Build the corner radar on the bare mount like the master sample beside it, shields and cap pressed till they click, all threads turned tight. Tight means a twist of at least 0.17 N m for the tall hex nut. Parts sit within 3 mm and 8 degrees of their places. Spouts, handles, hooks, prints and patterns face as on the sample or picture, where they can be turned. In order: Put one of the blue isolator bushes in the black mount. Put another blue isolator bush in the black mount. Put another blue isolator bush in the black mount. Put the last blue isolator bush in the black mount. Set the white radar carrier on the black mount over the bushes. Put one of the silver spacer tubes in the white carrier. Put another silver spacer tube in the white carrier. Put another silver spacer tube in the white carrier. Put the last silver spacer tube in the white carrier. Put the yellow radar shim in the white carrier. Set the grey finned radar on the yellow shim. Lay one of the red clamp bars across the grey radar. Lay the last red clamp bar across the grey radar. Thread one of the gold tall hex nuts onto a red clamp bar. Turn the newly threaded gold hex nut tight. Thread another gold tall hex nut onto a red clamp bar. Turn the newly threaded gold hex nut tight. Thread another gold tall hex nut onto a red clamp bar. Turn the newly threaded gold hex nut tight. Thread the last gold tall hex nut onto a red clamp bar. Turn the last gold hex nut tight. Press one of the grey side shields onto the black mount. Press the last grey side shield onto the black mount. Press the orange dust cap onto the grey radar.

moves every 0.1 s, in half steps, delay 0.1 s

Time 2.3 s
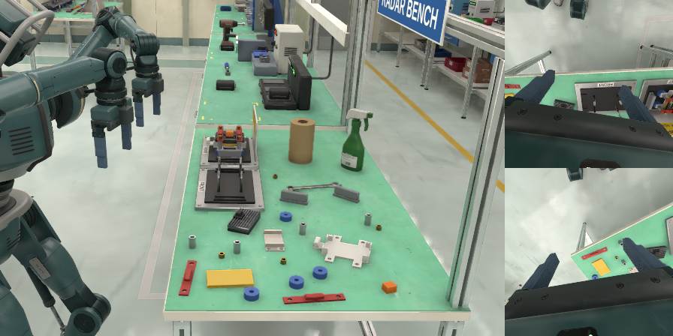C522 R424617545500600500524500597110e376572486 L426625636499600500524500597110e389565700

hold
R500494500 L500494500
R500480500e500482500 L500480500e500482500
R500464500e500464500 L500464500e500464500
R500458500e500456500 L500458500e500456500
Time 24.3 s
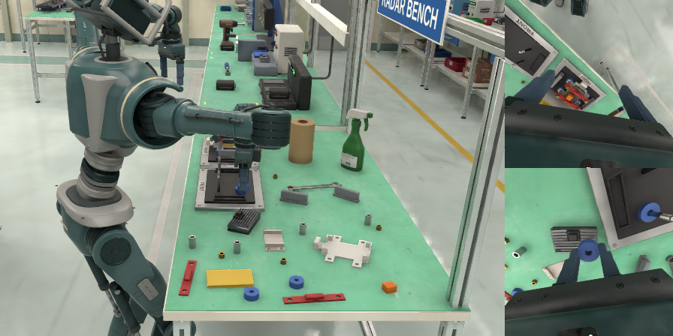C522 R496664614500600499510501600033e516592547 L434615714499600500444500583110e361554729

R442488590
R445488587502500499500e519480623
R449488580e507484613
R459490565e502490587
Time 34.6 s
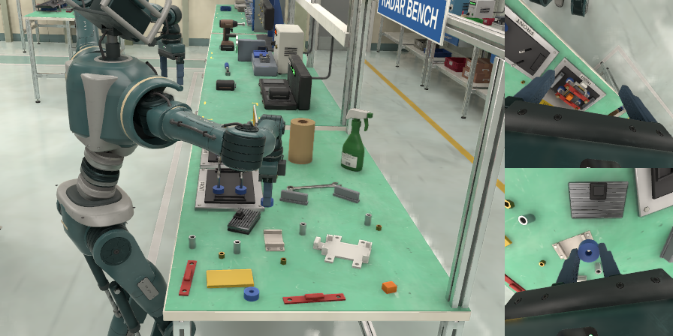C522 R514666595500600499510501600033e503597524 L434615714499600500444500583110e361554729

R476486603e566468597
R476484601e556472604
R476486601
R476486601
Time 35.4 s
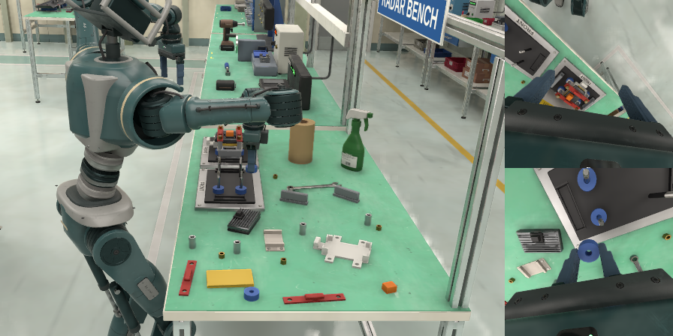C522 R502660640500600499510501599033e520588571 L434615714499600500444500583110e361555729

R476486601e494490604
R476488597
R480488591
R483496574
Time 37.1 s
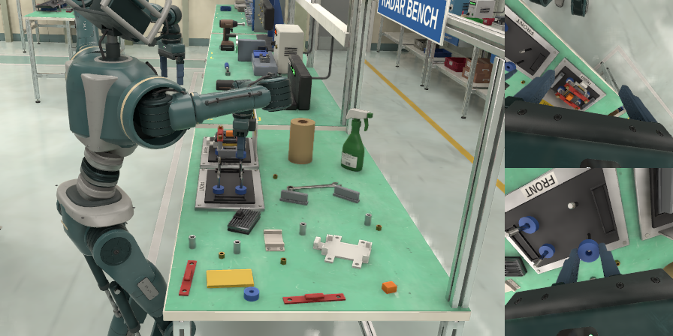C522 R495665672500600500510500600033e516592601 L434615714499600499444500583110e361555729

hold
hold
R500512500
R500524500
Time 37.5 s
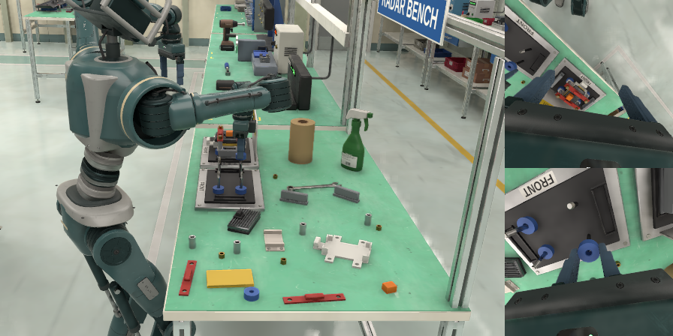C522 R495666671500600500510500600033e516593601 L434615714500600499444500583110e361555729

R500542500
R500556500
R500560500
R500552500
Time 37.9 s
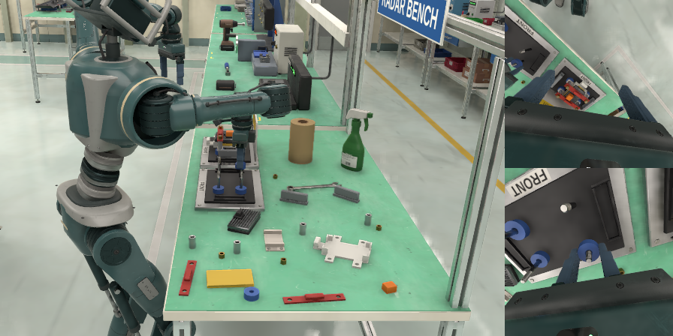C522 R495677672500600500510500600033e516599602 L434615714499600499444500583110e361555729

R500536500
R500524500
hold
hold
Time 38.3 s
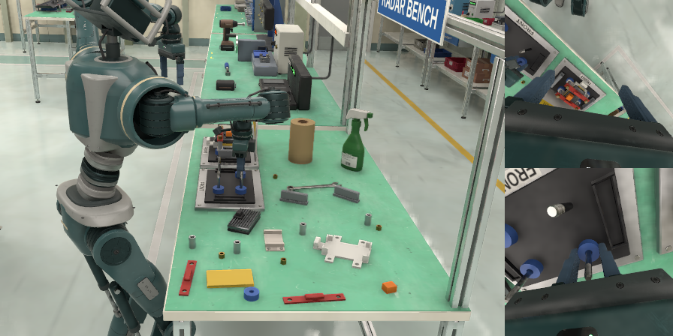C522 R495682671500600500510500600033e516602603 L434615714499600499444500583110e361555729

hold
R500502500
R500504500
hold
hold
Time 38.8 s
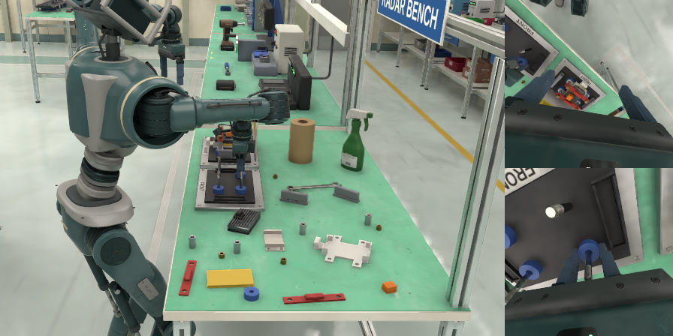C522 R495682672500600500510500600033e516602603 L434615714500600500444500583110e361555729

R500502500500500500515
hold
hold
hold
R500492500e501486502
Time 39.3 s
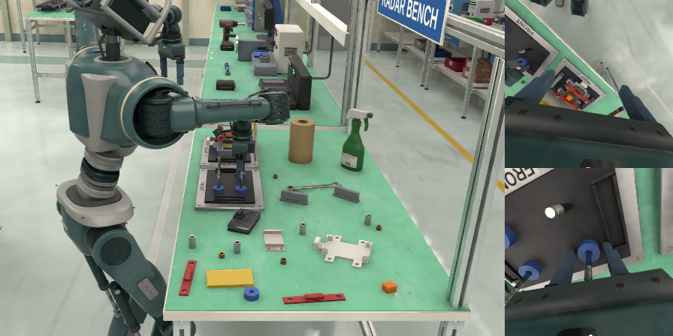C522 R495683672500600500510500600048e516602603 L434615714499600499444500583110e361555729

R500478500e500480500
R500454500
R500428500
R500416496
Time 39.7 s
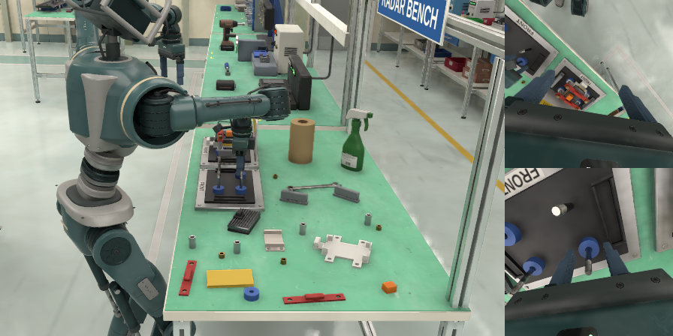C522 R495676672500600500510500599048e516596602 L434615714499600499444500583110e361554729

R501420488500502500500
R502436471500504500500
R502464446498508501500
R506486422498510501500
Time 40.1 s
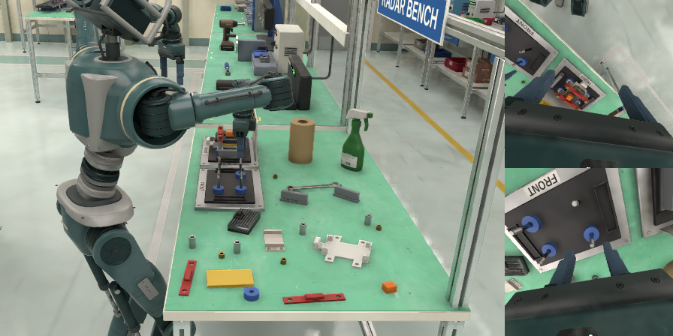C522 R495661667500600500512500599048e518589594 L434615714499600499444500583110e361555729

R506502403500512500500
R507510394500514500500
R507512389500514500500e505498390
R508512387498514501500e497500387
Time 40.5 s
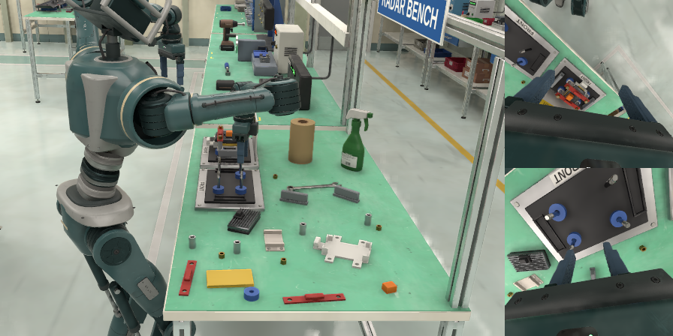C522 R497661647500600500521500598048e520589573 L434615714500600499444500583110e360555729

R504512388498514501500e489506384
R507512389500516500500e478512383
R507512389500516500500
R507512389498514501500
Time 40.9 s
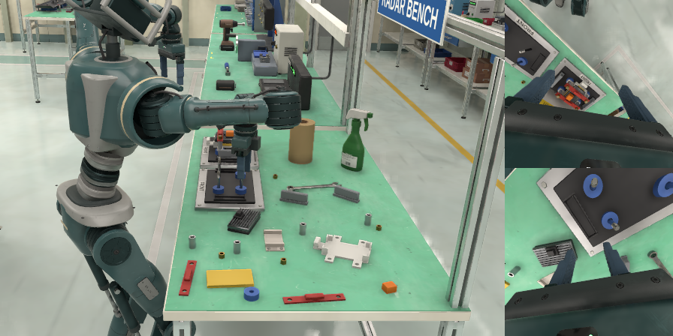C522 R499663622500600501532499595048e516591547 L434615714500600499444500583110e360555729

R507512389498514501500
R507512389500514500500
R506512387500514500500
R508512387498514501500
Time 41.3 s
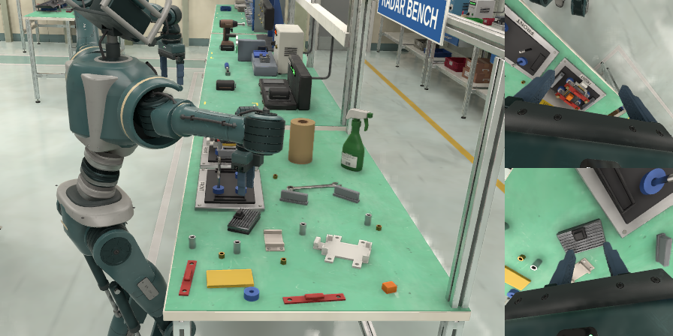C522 R500666598500600501542499591048e499599520 L434615714500600499444500583110e360555729

R509512388497516499500
R509512390497516499500e371542418
R509510388498514501500e362544433
R508510387500514500500e363540455
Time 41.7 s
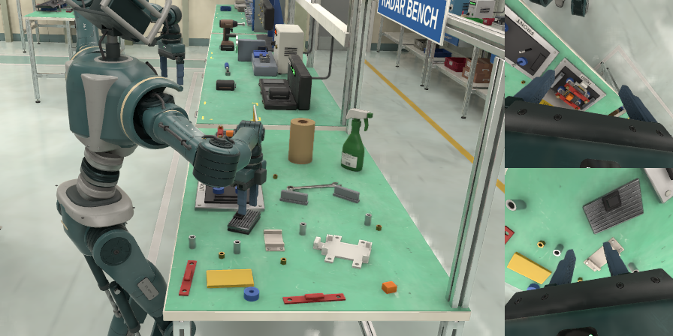C522 R502669574500600500551500586048e472608502 L434615714500600499444500583110e360555729

R510512388499516498500e374526469
R510514386497516499500e389516482
R510512386498514501500e401508490
R508512387498514501500e415506497
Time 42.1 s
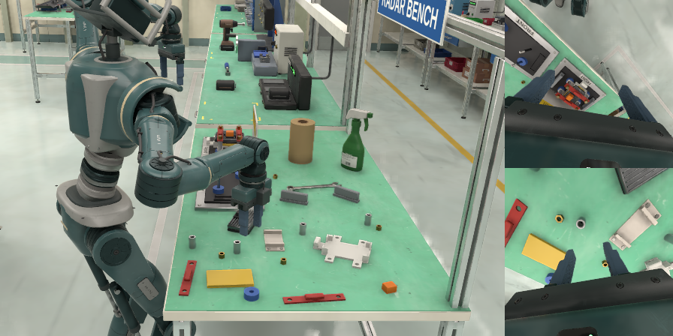C522 R504671550500600500560500580048e447612498 L434615714500600499444500583110e360555729

R508512387500516500500e431506503
R509512390500514500500e444504503
R508510397498514501500e464500503
R507508420497510499500e477496502
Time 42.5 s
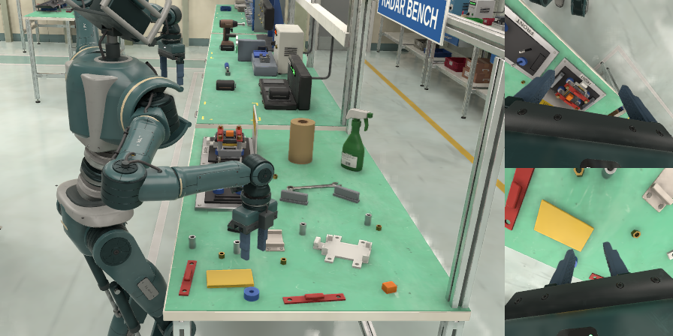C522 R506673526499600501568500573048e435613498 L434615714499600499444500583110e360555729

R505506447499506498500e486500502
R504504470499504498500
hold
R501500497
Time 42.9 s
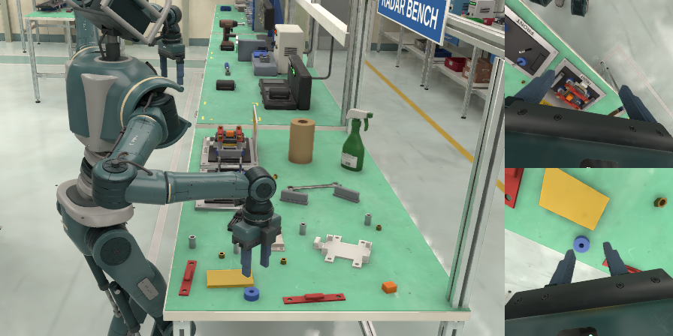C522 R507675516500600500572500570048e433613498 L434615714500600499444500583110e360555729

hold
hold
R499506498
R497516493
R492530486
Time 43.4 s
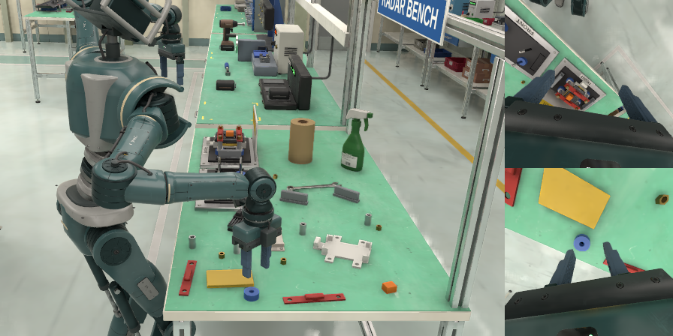C522 R507675515500600500572500570048e432613498 L434615714499600499444500583110e361555729

R490542483
R492542486
R496536491e505488498
R498528496e509482496
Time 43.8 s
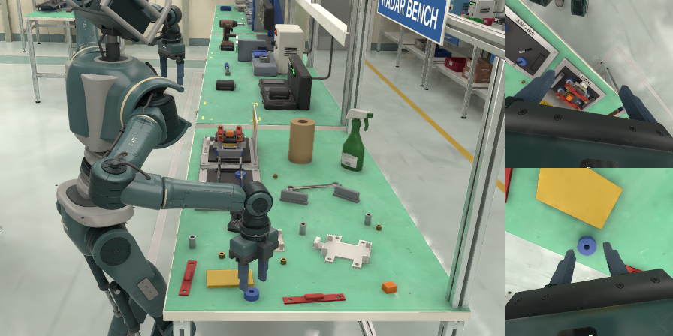C522 R505684512500600500572500570048e432612498 L434615714499600499444500583110e361555729

R499520498e508494499
R500510500
hold
hold
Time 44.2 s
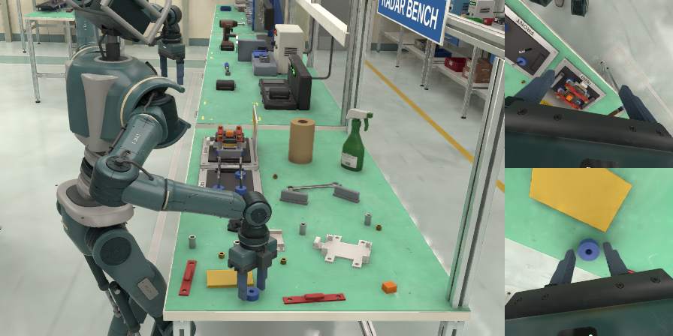C522 R505687512500600500572500570048e433611498 L434615714500600500444500583110e361554729

R500500500500500500460
R500500500501500502460
R500500500501500502460
R500500500500500500465
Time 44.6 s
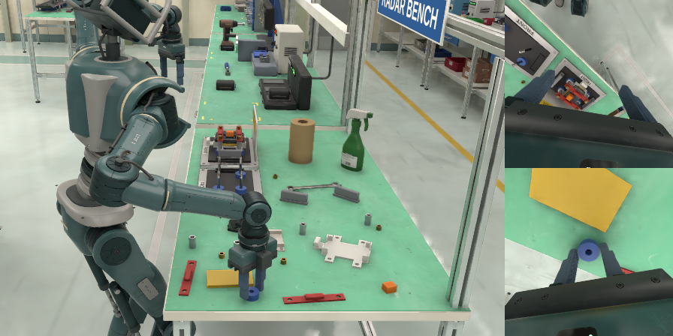C522 R505687512500600500572500570035e433611498 L434615714499600499444500583110e361555729

R500498500
R500488500
R500472500
R497446499e489488500
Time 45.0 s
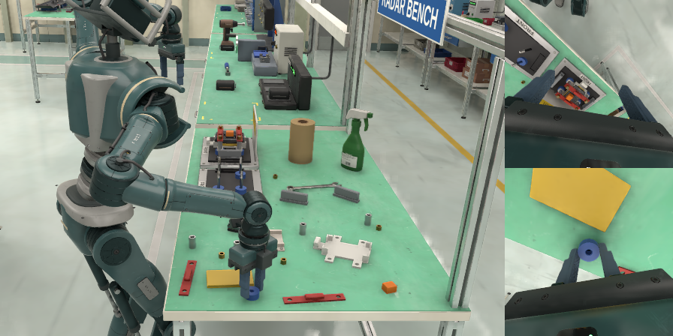C522 R505685512500600500572500570034e432610498 L434615714499600499444500583110e361555729

R499422498e485484500
R500404500e489484500
R500398500e493478499
R500400500e497484499
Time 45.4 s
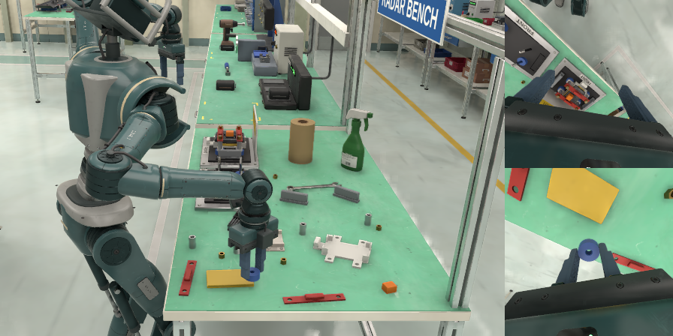C522 R505668512500600500572500570034e430606498 L434615714499600500444500583110e361555729

R500410504498500501500e504488498
R504426523
R506446543
R512470565
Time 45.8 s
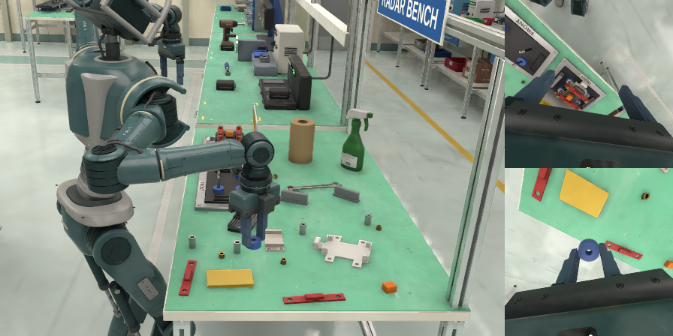C522 R505650515500600500572500570034e432604498 L434615714499600500444500583110e361554729

R513488582
R515498596e559498495
R518500602e571502496
R518502606e585500503
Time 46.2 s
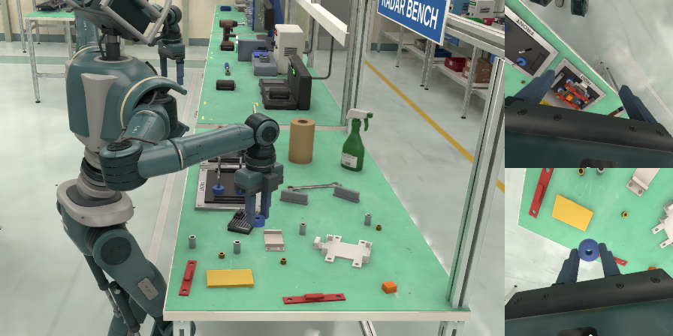C522 R508647533500600500572500570034e444603497 L434615714499600499444500583110e360555729

R518500608
R518500608
R517502609
R516500607
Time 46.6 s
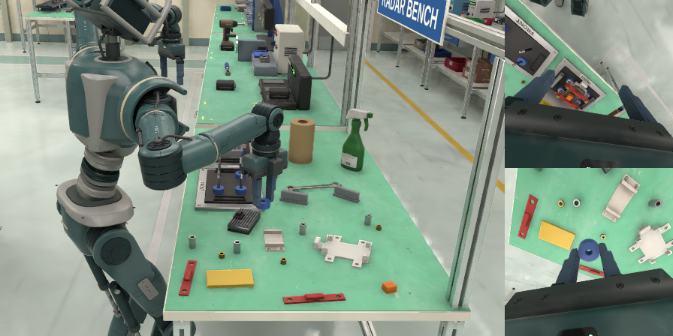C522 R512648557500600500572500570034e466601500 L434615714499600500444500583110e361554729

R511500607
R505500608
R500500607
R494500608502500499500
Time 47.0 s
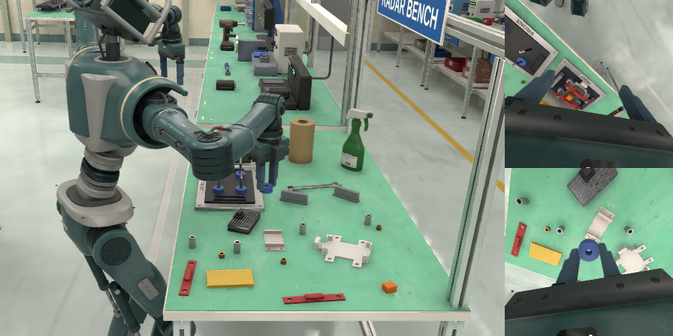C522 R513648580500600500571501570033e489600511 L434615714499600500444500583110e361555729

R488500609
R483498607e584494587 Le500500500
R477498605e576490595
R470500604
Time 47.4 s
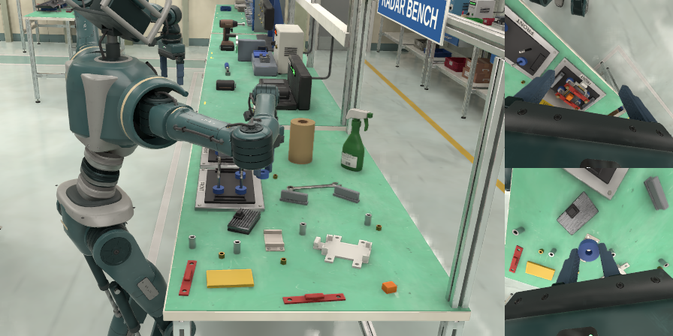C522 R510648603500600500572500570033e508599530 L434615714499600500444500583110e361554729

R465500602
R460500601502500499500
R455500599
R450500597e530492618
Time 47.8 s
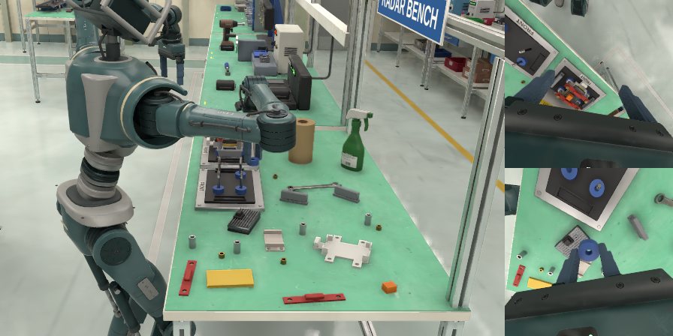C522 R502648625500600500572500570033e519598554 L434615714499600500444500583110e361554729

R449500596e519490619
R449500596e511494616
R449500596e501496614
R449498596e491492612
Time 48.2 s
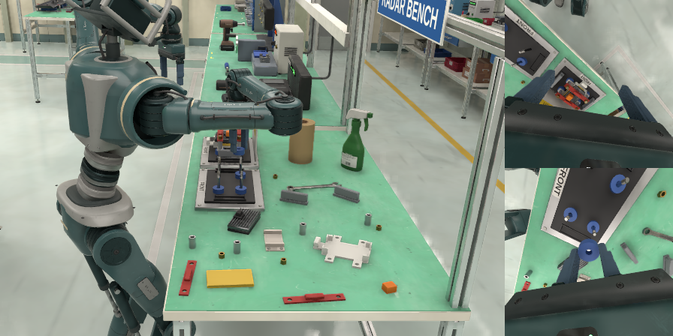C522 R491648645500600500572500570033e521597579 L434615714499600500444500583110e361554729

R450502593
R455506584
R461516573
R471538553
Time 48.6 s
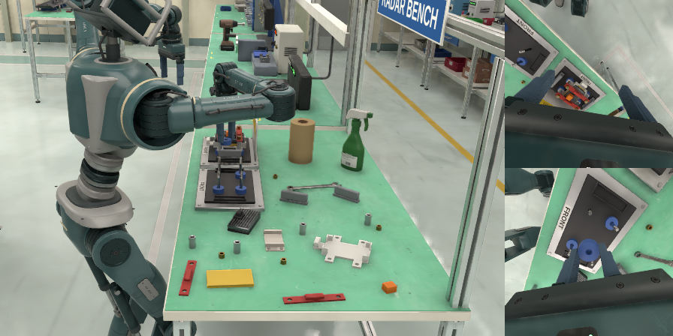C522 R480649664500600500572500570033e517597600 L434615714500600500444500583110e360555729

R484556532
R494554516
R498536505
R500518500
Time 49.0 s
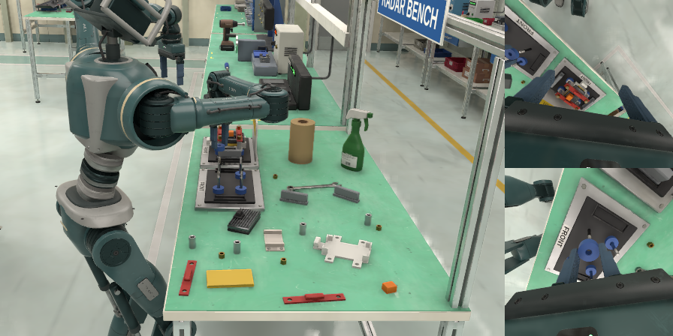C522 R477659670500600500572500570033e515602605 L434615714499600500444500583110e360555729

hold
hold
hold
R500506500
R498512501
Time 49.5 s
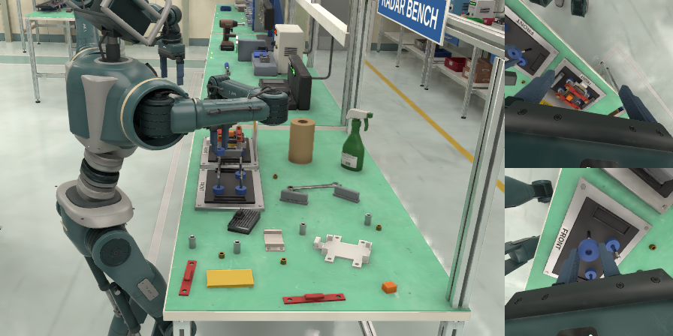C522 R477660670500600500572499570033e515603604 L434615714499600499444500583110e360555729

R498518501
R501518502
R501518502
R498512501
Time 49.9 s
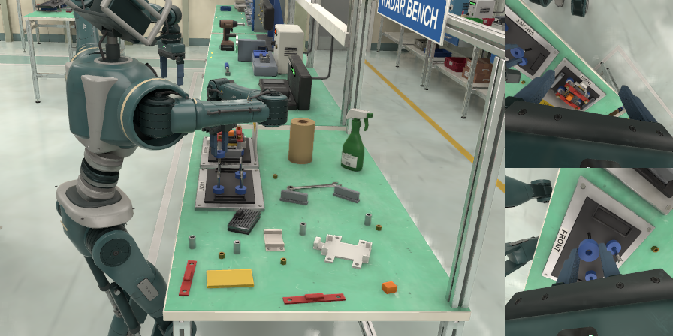C522 R477664671500600500572500570033e515605605 L434615714500600499444500583110e360555729

R498506501
R500502500
hold
hold
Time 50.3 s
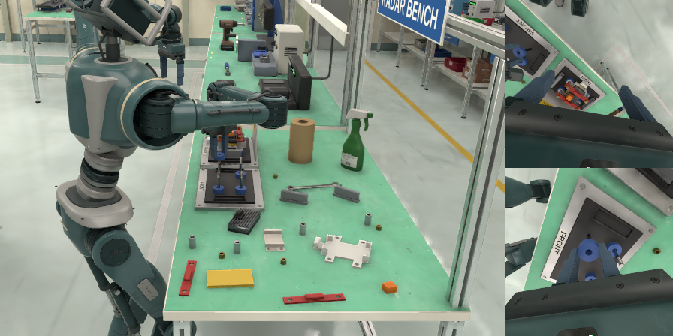C522 R477665671500600500572499570033e515605605 L434615714500600499444500583110e360555729

R500510500
R500524500
R500542500
R500556500501500502500
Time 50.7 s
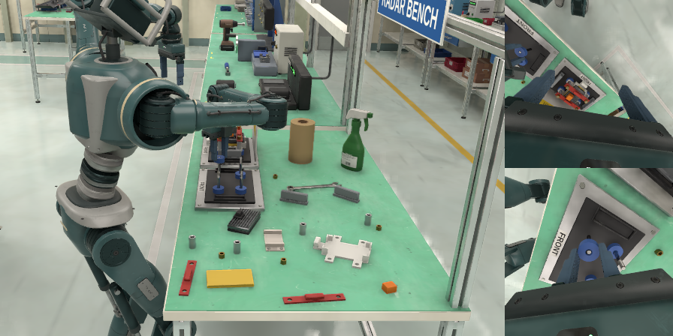C522 R477670671501600500572500570033e515608605 L434615714500600499444500583110e360555729

R500558500
R500554500
R500538500
R500522500
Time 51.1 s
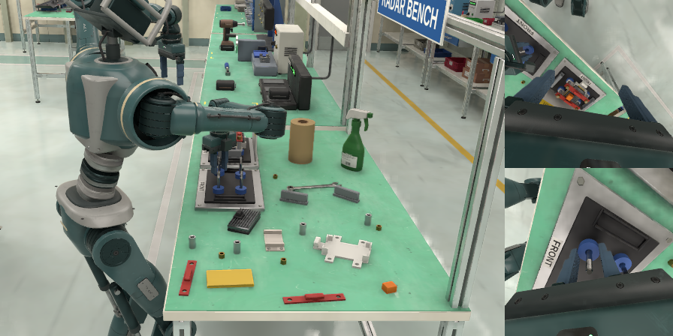C522 R477681671500600501571500570033e514614605 L434615714499600499444500583110e360555729

hold
hold
hold
R500502500500500500516
hold
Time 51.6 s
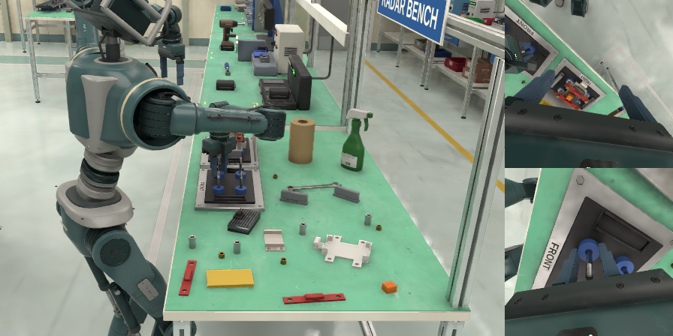C522 R477682671500600501572500570036e514614605 L434615714500600500444500583110e360555729

hold
hold
R500492500
R500478500
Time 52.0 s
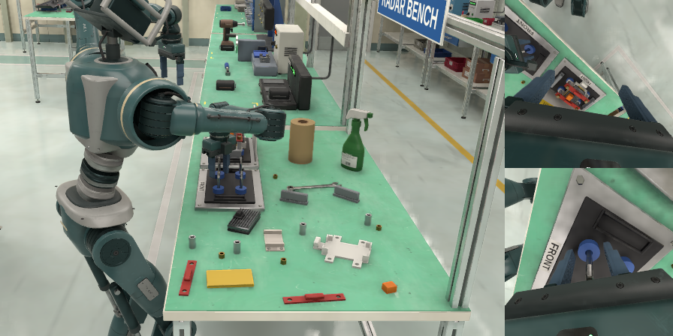C522 R477682671500600501571500570049e514614605 L434615714499600499444500583110e360555729

R502456499
R500434500
R503420497
R506420493
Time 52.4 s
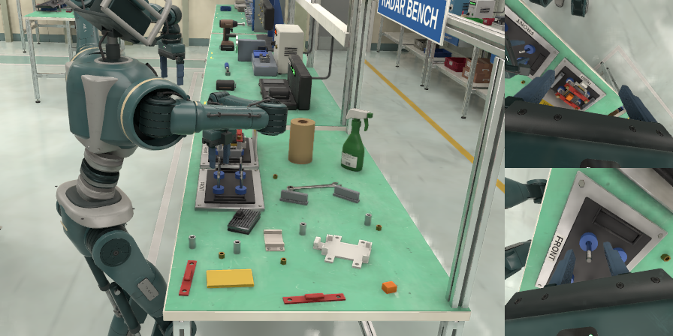C522 R477669670500600501572500570049e515607604 L434615714500600499444500583110e360555729

R518438481499498498500
R534460463499494498500
R548486445500492500500
R559502431498490501500
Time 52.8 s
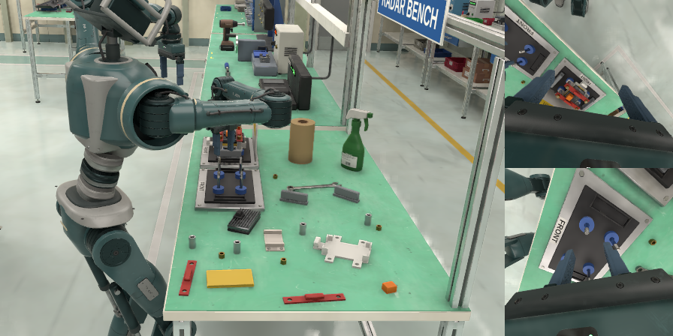C522 R484660663500600501569499572049e519603595 L434615714500600499444500583110e360555729

R565510425498490501500
R569514420500490500500e512498400
R571514419500490500500
R572514417500488500500
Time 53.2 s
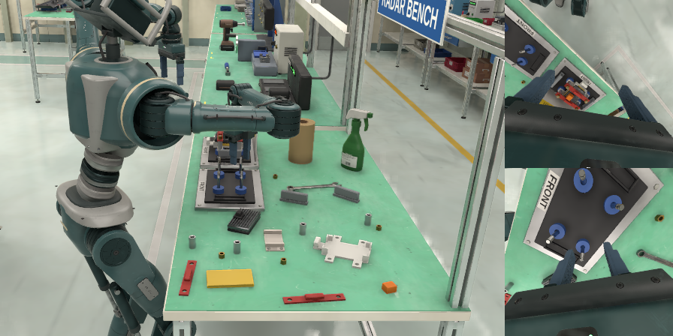C522 R498662647500600501563499577049e521603574 L434615714500600499444500583110e360555729

R572514417498488501500
R573512419498490501500
R571512419500490500500
R571512419499488498500
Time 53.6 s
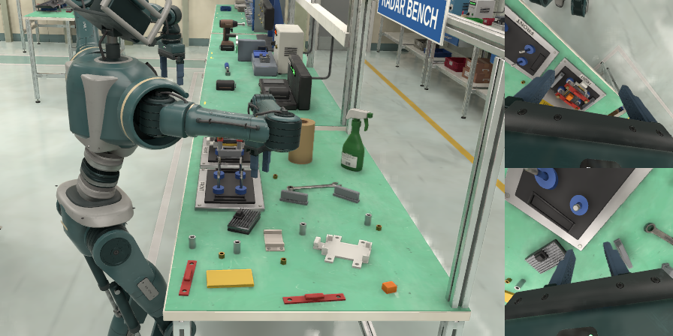C522 R514665629499600501557500582049e518604553 L434615714500600499444500583110e360555729

R573512419499488498500
R571514419498490501500e473494435
R571514419498490501500
R571512419500488500500
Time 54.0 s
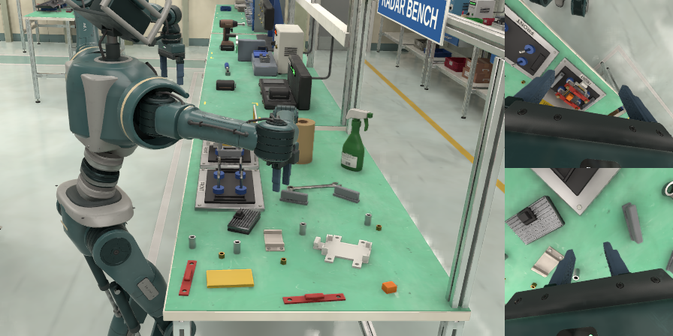C522 R529668612499600500550500587049e512603538 L434615714500600499444500583110e360555729

R573512419500488500500
R573512419499488498500
R573512419499488498500
R573512419500488500500
